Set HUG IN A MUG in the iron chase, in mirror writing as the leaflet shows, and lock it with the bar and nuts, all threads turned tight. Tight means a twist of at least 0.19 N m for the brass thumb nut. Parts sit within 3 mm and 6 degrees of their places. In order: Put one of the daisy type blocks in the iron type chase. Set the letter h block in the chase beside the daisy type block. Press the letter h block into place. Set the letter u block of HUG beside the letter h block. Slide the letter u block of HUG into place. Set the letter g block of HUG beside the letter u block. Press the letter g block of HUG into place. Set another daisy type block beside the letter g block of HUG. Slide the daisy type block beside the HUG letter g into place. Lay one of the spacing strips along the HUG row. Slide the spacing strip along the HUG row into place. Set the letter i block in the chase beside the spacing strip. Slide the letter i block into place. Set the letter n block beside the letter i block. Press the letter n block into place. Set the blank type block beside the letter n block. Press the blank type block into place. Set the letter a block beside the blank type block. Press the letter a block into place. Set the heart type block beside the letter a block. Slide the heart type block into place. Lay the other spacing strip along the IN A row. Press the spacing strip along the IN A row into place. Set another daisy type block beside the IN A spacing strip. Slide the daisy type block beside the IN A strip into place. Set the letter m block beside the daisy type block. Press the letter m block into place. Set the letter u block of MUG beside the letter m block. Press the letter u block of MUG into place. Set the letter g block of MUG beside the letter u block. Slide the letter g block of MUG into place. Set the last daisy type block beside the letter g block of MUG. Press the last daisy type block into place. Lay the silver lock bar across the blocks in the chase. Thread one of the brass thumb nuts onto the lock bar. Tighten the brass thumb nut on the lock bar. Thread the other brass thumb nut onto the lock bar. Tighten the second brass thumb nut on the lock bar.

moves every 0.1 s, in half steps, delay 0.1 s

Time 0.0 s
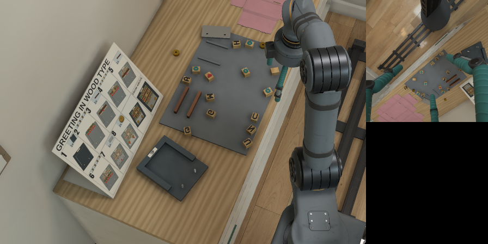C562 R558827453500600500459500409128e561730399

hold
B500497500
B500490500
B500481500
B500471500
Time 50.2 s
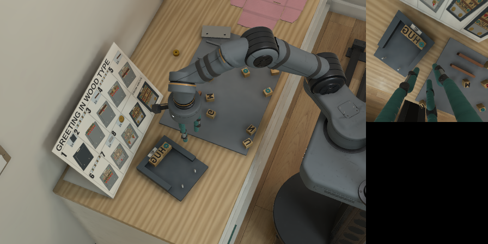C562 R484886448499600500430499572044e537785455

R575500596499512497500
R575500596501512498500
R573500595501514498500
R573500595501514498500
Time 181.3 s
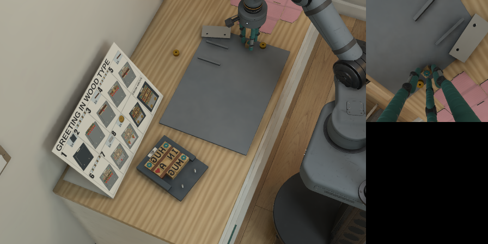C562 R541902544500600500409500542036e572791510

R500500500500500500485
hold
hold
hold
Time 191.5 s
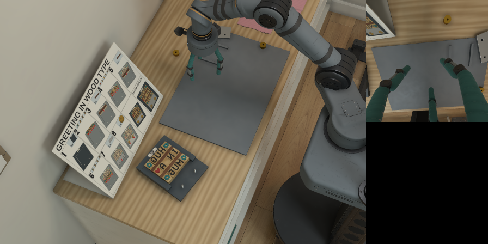C562 R498886510500600500480500598094e546786486

R524512629500524500500
R525522632502524501500e506552572
R526530630502524501500
R524534616502522501500
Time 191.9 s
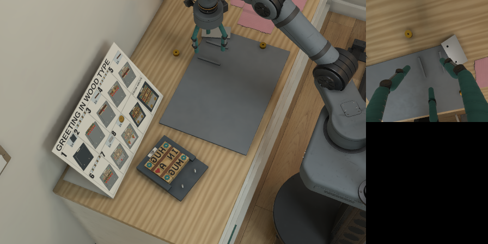C562 R504889538500600499499501600094e547795502

R517532598502518501500
R510524568504512500500
R506516541504508500500
R502506519
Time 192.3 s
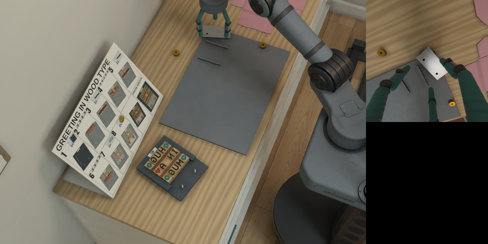C562 R508895557500600499511501599094e546808514

hold
hold
hold
R499512502
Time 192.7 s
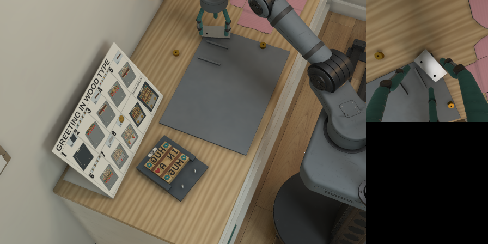C562 R508896559500600500512500599094e546810515

R501526503
R501534503
R499534502500500500492
R498526499
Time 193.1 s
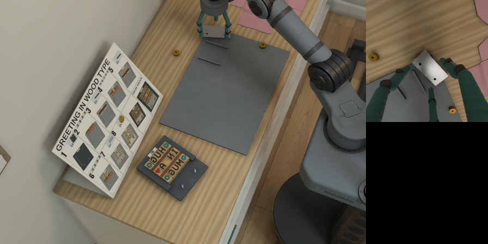C562 R508901559500600500512500599094e546812516

R500516500
hold
hold
R498500499
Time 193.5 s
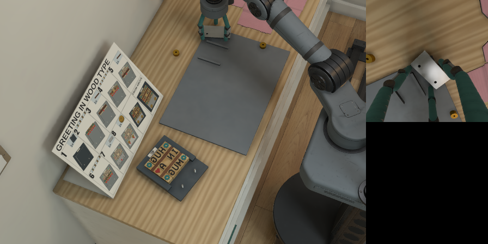C562 R508904559500600500512500599086e545814517

R498500499500500500486
hold
hold
hold
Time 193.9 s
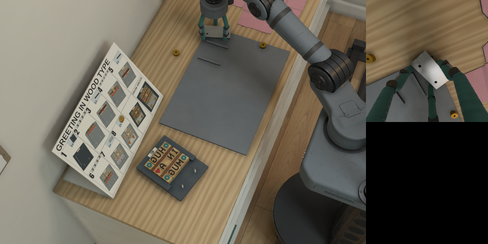C562 R508904559500600500512500599078e545814517

hold
hold
R500500500500500500494
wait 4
R500478500
R500454500
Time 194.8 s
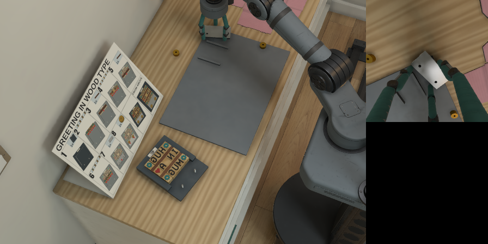C562 R508904559500600500512500599077e545814517

R500432496
R499424488500498500500
R495438466500494500500
R491460439502488501500e515446463
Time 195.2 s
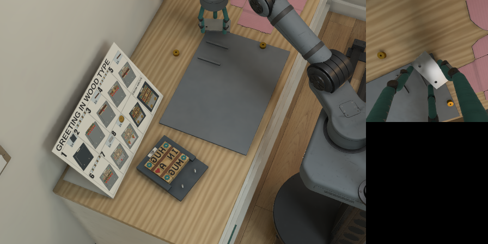C562 R508891558500600500511500599077e546806514

R485480410502482501500
R483492388501478503500
R480498376501476503500
R479498373501476503500
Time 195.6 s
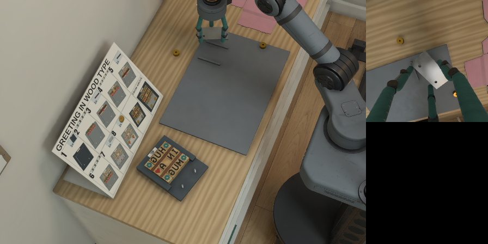C562 R505886540498600503498497600077e550793503

R479498373502476501500
R479500373502476501500
R478500370502474501500
R478500370502474501500e495484435
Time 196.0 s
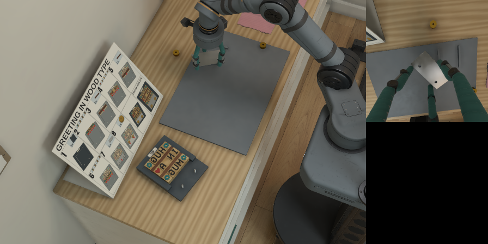C562 R499886512495600505480494598077e551784487

R479498373502474501500e494488436
R478498375504476502500e491490435
R478500372504476502500
R478500372504474502500
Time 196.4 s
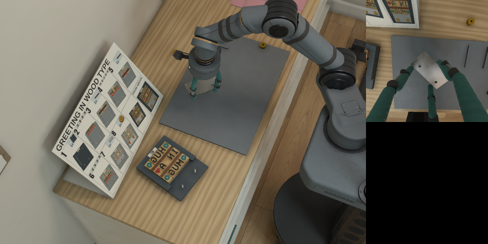C562 R494886483493600507461491592077e549781472

R479500373504474502500
R479500373504476502500
R479504373504476502500
R478510372504474502500
